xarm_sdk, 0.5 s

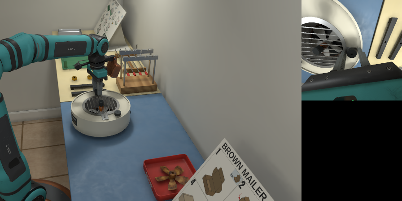R 287 416 107, 0 -1 -100, -60 80 -1, 37. Camera 504 -803 837, 2 85 -53, 100 2 8
arm.set_servo_cartesian([286.6, 416.3, 106.6, -179.6, -0.1, -143.1])
arm.set_gripper_position(283)

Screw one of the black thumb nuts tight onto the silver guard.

arm.set_servo_cartesian([287.0, 415.9, 106.2, -180.0, -0.1, -71.5])
